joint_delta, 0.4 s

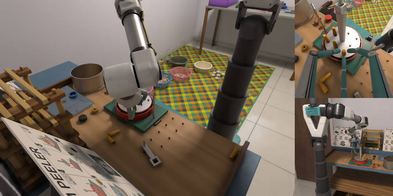R joints 67 24 -104 73 86 -99 -44, 472 -246 96, -49 -37 -79, -21 93 -31, 25, tips 0 -19 200, 16 9 199, -16 10 200. Torso joints 540. Base. Camera 866 172 567, -60 -53 -60, -65 76 -2

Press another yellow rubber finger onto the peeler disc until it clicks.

R505755542862350699604501t500500500i499499500m500500500 B500500500
